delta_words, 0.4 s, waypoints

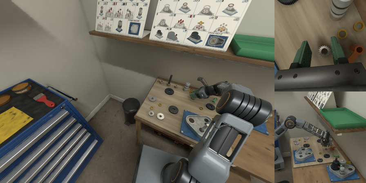R 455 547 497, -42 79 44, 72 -1 69, 45. Base. Camera 1408, 0 72 69, 100 0 0

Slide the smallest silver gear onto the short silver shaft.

R right 6 down 23 away 1 tipnear 2 ccw 7 tipright 2 B500500500
